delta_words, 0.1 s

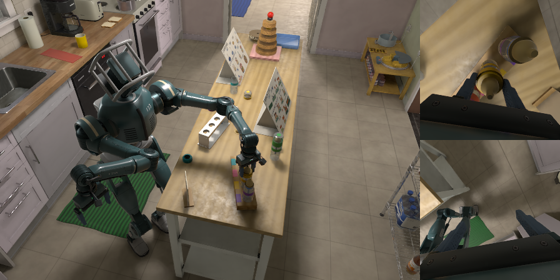R -448 1043 736, 0 100 -1, -57 -1 -82, 110. L 180 1161 1046, 1 100 -1, -87 1 -49, 55. Base. Camera 1297, 0 67 74, 100 0 0

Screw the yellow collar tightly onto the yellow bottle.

R right 2 near 1 tipaway 0 L down 1 away 2 tipaway 1 open 15 B500500500
